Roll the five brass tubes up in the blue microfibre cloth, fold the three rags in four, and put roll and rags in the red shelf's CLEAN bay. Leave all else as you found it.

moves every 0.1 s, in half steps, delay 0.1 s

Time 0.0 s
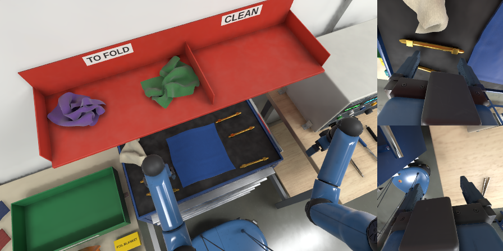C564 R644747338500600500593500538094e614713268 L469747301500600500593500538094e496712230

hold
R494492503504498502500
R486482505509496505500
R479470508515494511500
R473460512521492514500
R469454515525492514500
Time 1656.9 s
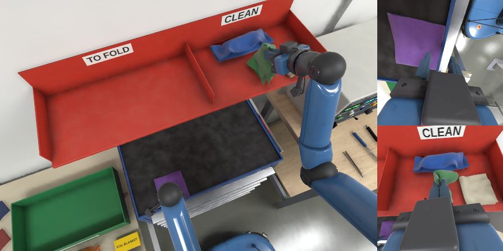C564 R563639380469558576588488546006e597669291 L484741279499600503538503408044e513700204

R499468494509472487500
R499470494509474487500
R499470494509472487500
R499470492509472487500
R499474490509474487500
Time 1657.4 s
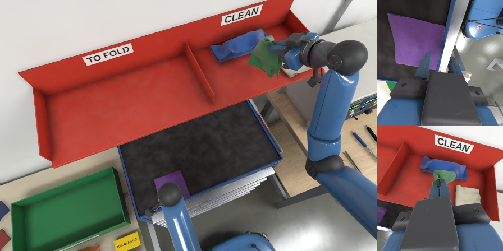C564 R563630379456556571570472565006e600665296 L484741279499600503538503408044e513700204

R499476488511474487500
R500484482513474487500
R498490476517476488500
R498494472517476488500
R498496472517476488500
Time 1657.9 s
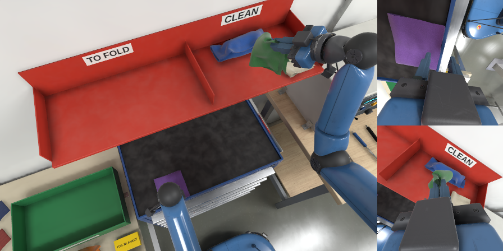C564 R562625374447554565548456576006e603663298 L484741279499600503538503408044e513700204

R498496472517476488500
R498498472517476488500
R498498472517476488500
R498498472517476488500
R497496470519476488500
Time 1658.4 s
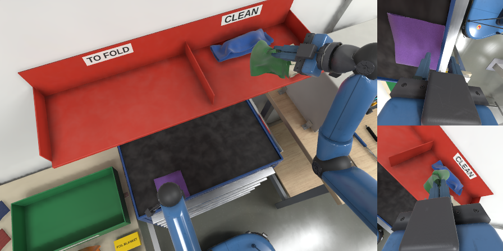C564 R562624367438550561525439575006e605666296 L484741279499600503538503408044e513700204

R497496470519476488500
R497498470517476488500
R495502466515476489500
R492510459513480491500
R488516453513482493500
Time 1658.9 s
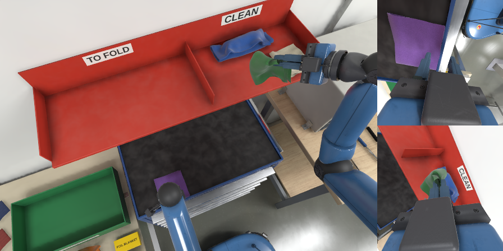C564 R561624358430547554500425566006e607669294 L484741279499600503538503408044e513700204

R485522447511484493500
R485526445509484491500
R483526443509484493500
R483526445509484493500
R488522455507488493500
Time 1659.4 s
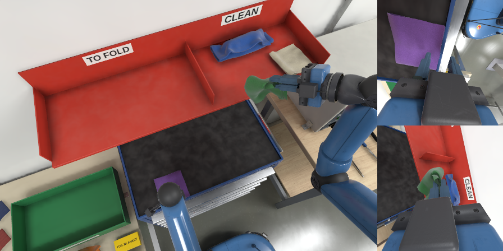C564 R557630344426547548485419557006e607677287 L484741279499600503538503408044e513700204

R491516469506490495500
R494508482
hold
hold
hold
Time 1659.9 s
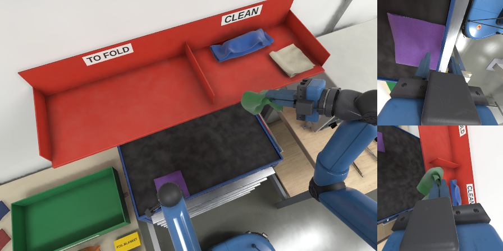C564 R555634336424547544478417552006e606681282 L484741279499600503538503408044e513700204

hold
hold
R495512492498500498500 L500490502504500498506
R489526487494498499500 L501480506510500495500
R482538480492498499500 L499472508513502493500
R478548476490498497500 L499466508515502493500
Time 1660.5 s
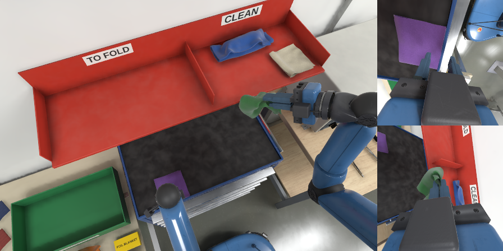C564 R553638335424549542478419554006e606682281 L484739280501600508538507408050e513700204

R476552474488498497500 L499462510515500491500
R478552474488498497500 L499462512517502490500
R478554474488498495500 L501460516517504488500
R480554478486498495500 L508458517517504484500
R480556480484498495500 L512452523518504482500
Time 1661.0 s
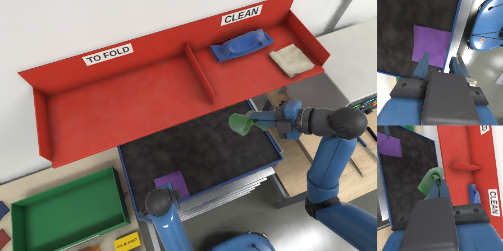C564 R547653327425556535474427563006e604689271 L484728283512597524537518409050e511700203

R480556482484498495500 L514450525518506480500
R478556482484498495500 L514450525518506480500
R480556482484498495500 L514448525518506478500
R480556480486498495500 L516448525520506478500
R480556480484498495500 L518452522518506480500
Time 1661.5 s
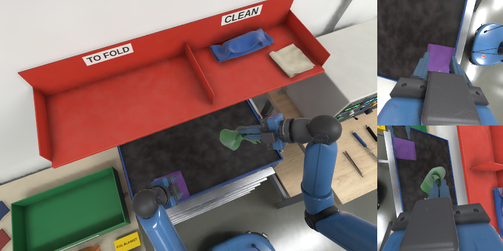C564 R541669322427564524470438573006e604693263 L488714290531587539537527411050e507699206

R480556482484498495500 L520458520514506481500
R478554482484498495500 L526464516511506483500
R478554482484498497500 L529470513509506483500
R478554482484498497500 L531472513507506483500
R478556482484500497500 L531472511507506483500
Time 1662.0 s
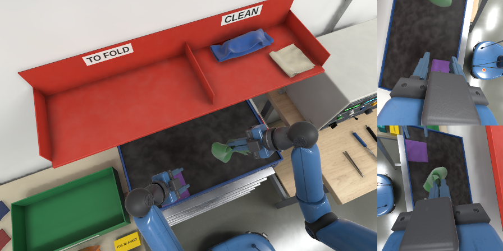C564 R535685317429570512466452581006e604696257 L495703295547575546537531412050e505698208

R478554482484500497500 L531472511507506483500
R478554482484498497500 L529472511507506483500
R478552484484498497500 L529474509507506483500
R483544485488498497500 L523478508505504488500
R487530489492498499500 L517482507503504492500
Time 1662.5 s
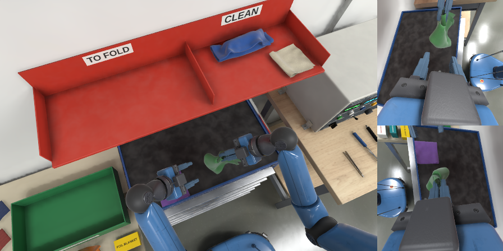C564 R528700312431573500464466587006e604697253 L503696298560564547537531412050e504697210

R493516495 L510490503503502494500
R500504498498500500500
L500500500500500500500
hold
hold
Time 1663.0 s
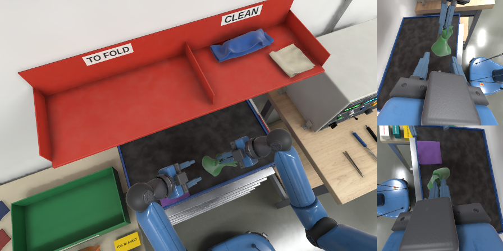C564 R527703311431573497463469588006e604697252 L505694299563561548537531412050e504697211

hold
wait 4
R498502500501502494500 L498506502500500496500
R498504502503504486500 L497516508499502492500
R496508504502506480500 L493524513499504488500
R494510505502508478500 L491528515499504484500
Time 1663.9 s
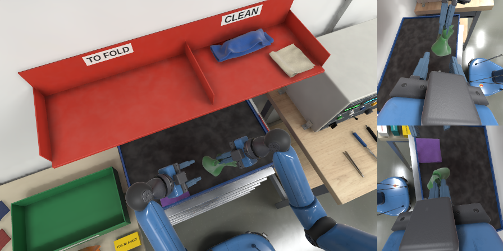C564 R527703312435576499463470588006e602697253 L505696300565559547537529412050e503697211

R494512505504508476500 L491530515498504482500
R497512506506506473500 L493530515498504482500
R496512504504506474500 L493530515499504484500
R496510504504508474500 L495532512499502484500
R496512504503506472500 L497532508498502482500
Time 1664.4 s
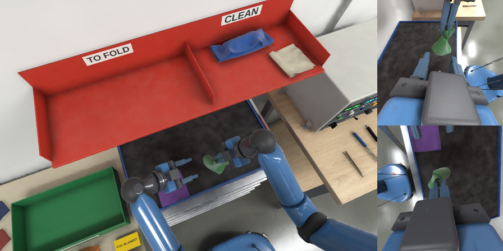C564 R526707313455589506463476589006e595694256 L503705304576549543537522410050e500695214

R496512504501504472500 L497532506496502482500
R496512504501506472500 L497534506496502482500
R494512505501506472500 L496534504498502482500
R496510504502504478500 L496526504499502486500
R498506502501502484500 L498518504499502490500
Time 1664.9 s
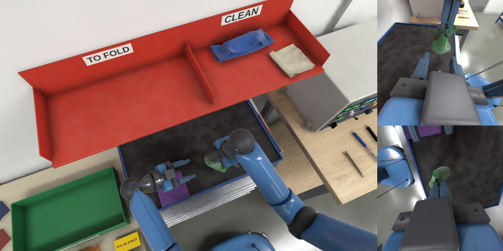C564 R525711315481598509462484591006e586689259 L502714306585535540538513408050e497693217

L500510500499500494500
R502500498502500498500
hold
R500498500500500500500 L502498500
hold
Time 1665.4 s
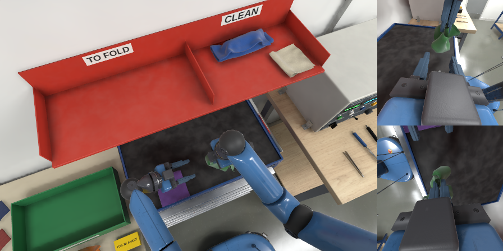C564 R524712315488599511462486591006e584688259 L501717307586531540538511408050e496692218

hold
R500500500
hold
hold
hold
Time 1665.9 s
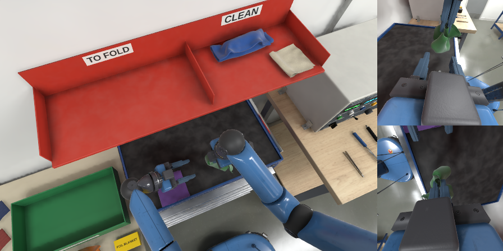C564 R524712315488599510462486591006e583688259 L501717307586531540538511408050e496692218

hold
hold
hold
hold
hold
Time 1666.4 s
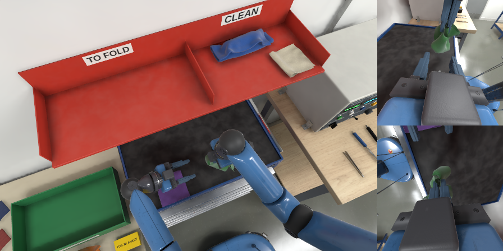C564 R524712315488599510462486591006e583688259 L501717307586531540538511408050e496692218

hold
L506502495500494500500
L509502489500484500500
L515504483500476500500
L518504478500472500500
L520504478500470500500
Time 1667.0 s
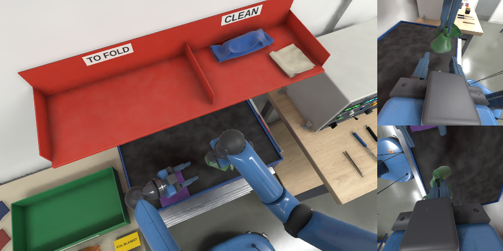C564 R524712315488599510462486591006e583688259 L504718304580531551551511414050e501696211

L520504478500470500500
L520504480500470498500
L521504484502470498500
L521506486502470500500
L521506486500470500500
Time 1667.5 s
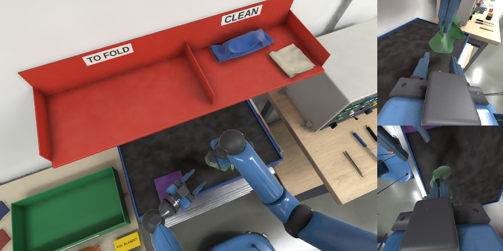C564 R524711315488599510462486591006e583688259 L509719299562531572573510433050e515703192

L519504486500474500500
L513502489500482500500
L506500495500490500500
hold
hold
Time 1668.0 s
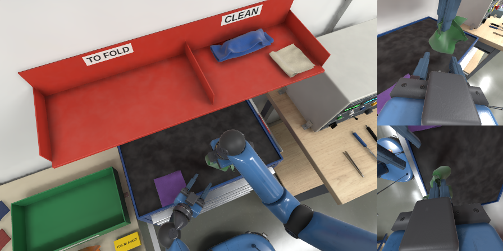C564 R524711315488599510462486591006e583688259 L513719297548531582584511447050e523703179

hold
hold
hold
L500498502504508500510
L499498508506514501500
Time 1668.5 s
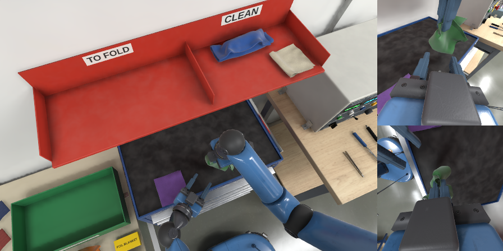C564 R524711315488599510462486591006e583688259 L513720297549531581583511446050e523703179

L495498516508520503500
L496496518510526503500
L496496518512530503500
L496496518512530503500
L496494518512528503500
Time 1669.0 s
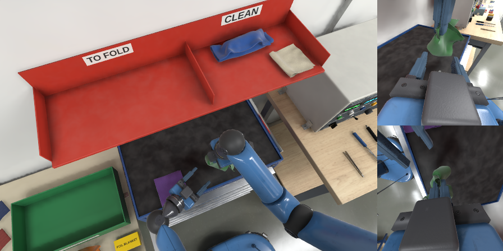C564 R524712315488599510462486591006e583688259 L512719301566525571568519430060e516703190

L496494518510528503500
L500496520510526503500
L506498522510524503500
L510498523508524503500
L510500523509522505500
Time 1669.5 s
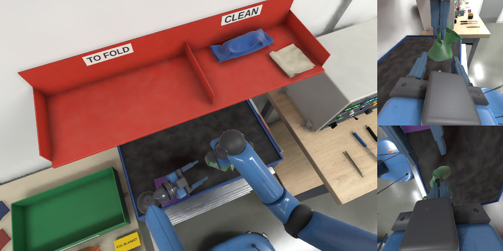C564 R524711315488599510462486591006e583688259 L512718307582520554548529417060e506699206

L510502521508518503500
L514500519506514501500
L517500515502508502500
L517502511
L519504508
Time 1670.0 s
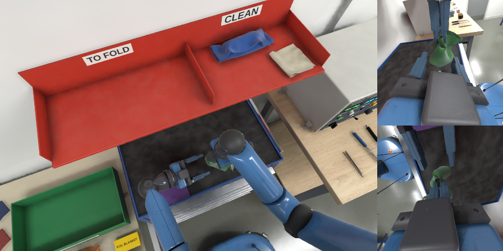C564 R524712315488599510462486591006e583688259 L515718312588519544536534413060e502694217

L521504508
L519504508
L517504509500500500500
L515502507
L512502505
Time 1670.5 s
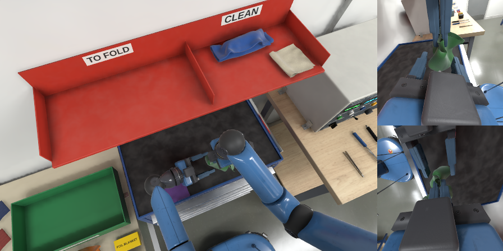C564 R524711315488599510462486591006e583688259 L521720315588519544536534413060e503694218

hold
hold
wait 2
L502500502500500500460
L504500504500500500460
L506500503500500500460
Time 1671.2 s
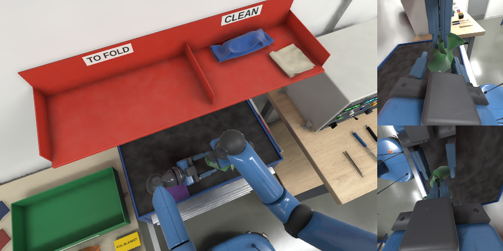C564 R524711315488599510462486591006e583688259 L522720316588519544536534413060e504694219

L506500501
L504500500500500500460
L500500500500500500490
L500500500500500500490
L500498500500500500493
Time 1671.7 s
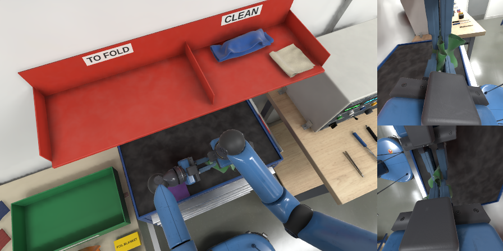C564 R524711315488599510462486591006e583688259 L523720316588519544536534413014e504694219

L500498498500500500494
L500500498500500500492
L500500500500500500490
L500498500500500500495
hold
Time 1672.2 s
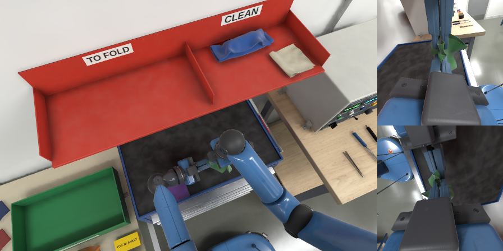C564 R524711315488599510462486591006e583688259 L523720316588519544536534413006e504694219

hold
L502500500500500500493
L502500500500500500493
hold
hold
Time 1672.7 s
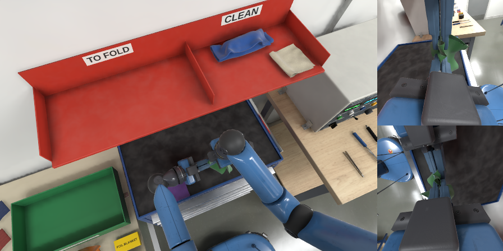C564 R524711315488599510462486591006e583688259 L523720316588519544536534413006e504694219

hold
hold
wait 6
R500500500500500500518
hold
hold
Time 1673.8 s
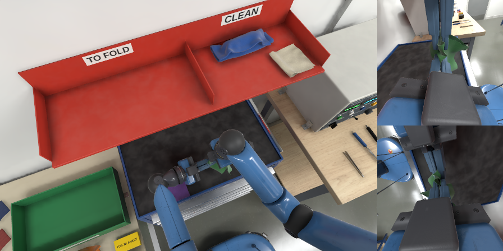C564 R524712315488599510462486591006e583688259 L523720316588519544536534413006e504694219

hold
hold
hold
hold
hold
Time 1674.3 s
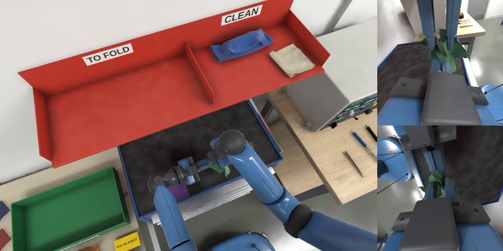C564 R524712315488599510462486591024e583688259 L523720316588519544536534413006e504694219

hold
hold
hold
hold
hold
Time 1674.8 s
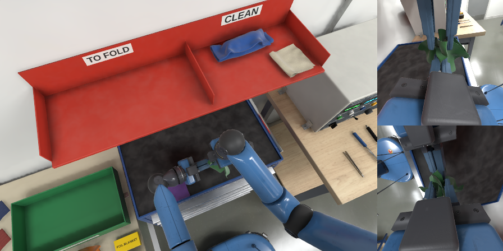C564 R524712315488599510462486591024e583688259 L523720316588519544536534413006e504694219

hold
hold
hold
hold
hold
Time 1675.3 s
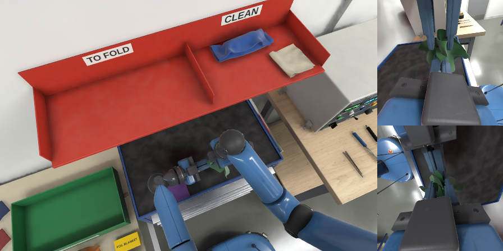C564 R524712315488599510462486591024e583688259 L523720316588519544536534413006e504694219

hold
hold
hold
hold
hold
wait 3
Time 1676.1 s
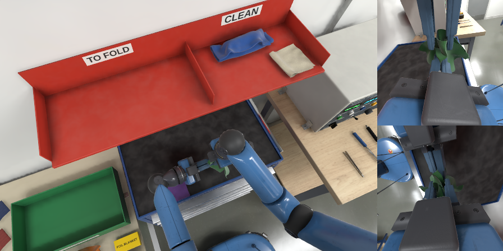C564 R524712315488599510462486591024e583688259 L523720316588519544536534413006e504694219

hold
hold
hold
hold
hold
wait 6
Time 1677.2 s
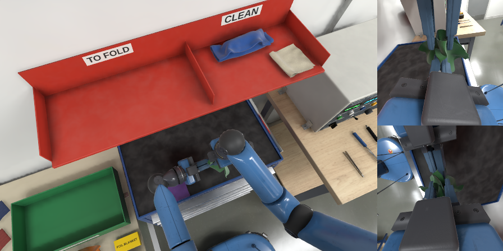C564 R524712315488599510462486591024e583688259 L523720316588519544536534413006e504694219

hold
hold
hold
hold
hold
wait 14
